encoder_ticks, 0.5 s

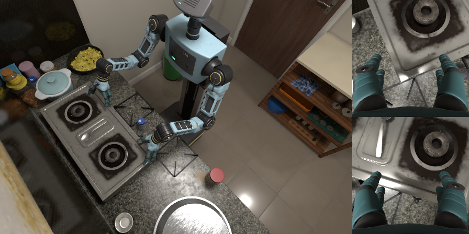R joints 20 12 -6 108 17 -97 84, 554 -220 999, 48 11 -87, 31 -95 5, 112, tips 19 -66 131, 19 66 131, -19 66 131, -19 -66 131. L joints 20 15 -7 108 24 -94 80, 555 212 999, 48 -18 -86, -41 -91 -4, 112, tips 19 66 131, 19 -66 131, -19 -66 131, -19 66 131. Torso joints 789. Base. Camera 699 511 2038, -35 -29 -89, -74 67 7
2275,2186,1976,3282,2244,946,3000,112,19,-66,131,19,66,131,-19,66,131,-19,-66,131,2274,2220,1967,3277,2319,977,2962,112,19,66,131,19,-66,131,-19,-66,131,-19,66,131,789,0,0,2048

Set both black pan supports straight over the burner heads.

2122,2226,1936,3473,2302,827,2967,112,19,-66,131,19,66,131,-19,66,131,-19,-65,131,2077,2349,2125,3424,2485,879,2820,112,19,66,131,19,-66,131,-19,-66,131,-19,66,131,789,0,0,2048
